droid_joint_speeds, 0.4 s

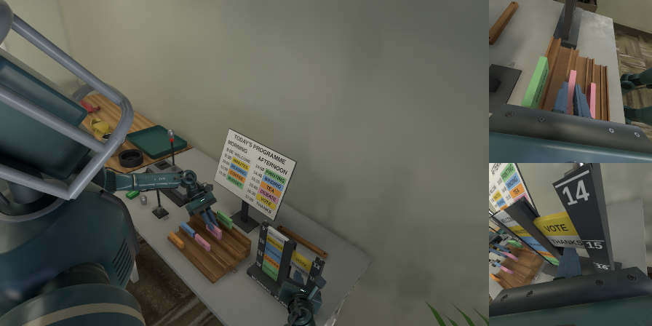R joints 21 8 -15 73 -108 46 -53, 594 -59 138, 57 74 -35, 72 -66 -22, 0. L joints 15 47 -21 77 -81 67 -83, 463 288 94, 22 -73 -65, -96 -29 0, 11. Torso joints 485. Base. Camera 135 -445 897, 44 72 -54, 87 -48 6

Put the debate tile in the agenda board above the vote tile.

[0.00, 0.00, 0.00, 0.00, 0.00, 0.00, 0.00, 0.99, 0.00, 0.09, 0.04, 0.18, 0.01, 0.03, 0.17, 1.00, 0.000, 0.000, 0.000, 0.000]
